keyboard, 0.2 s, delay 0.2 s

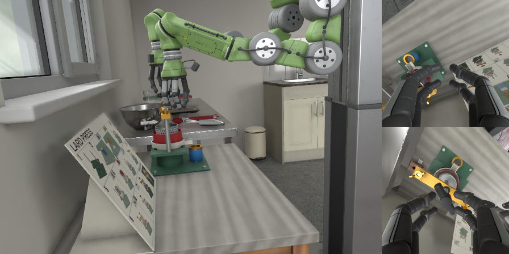R -115 83 1158, 0 100 0, 65 0 -76, 34, tips 18 -26 147, 18 24 146, -18 27 147, -18 -25 146. L -57 129 989, 1 100 0, -41 0 -91, 15, tips 19 15 147, 18 -16 146, -18 -16 146, -18 16 146. Base. Camera 399, -2 21 98, 100 7 0

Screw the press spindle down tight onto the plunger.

R> d29 f5 w30 L> d12 f9 s16 z24 thumb 0 12 0 index 0 -11 0 middle 0 -11 0 ring 0 11 0
